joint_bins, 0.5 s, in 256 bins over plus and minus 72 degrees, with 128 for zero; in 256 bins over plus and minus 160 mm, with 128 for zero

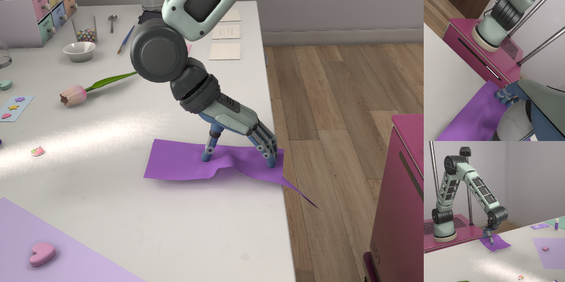R joints -15 32 3 103 11 82 -168, 732 100 750, -2 4 -100, -100 0 2, 81, tips 12 -13 102, 18 89 104, 3 90 105, -11 90 103, -24 88 85. Camera 732 734 1182, 6 -84 -54, -100 -4 -4

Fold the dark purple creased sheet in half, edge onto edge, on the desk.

128 127 128 129 128 128 128 253 128 129 128 128 128 128 129 127 128 128 128 128 128 128 128
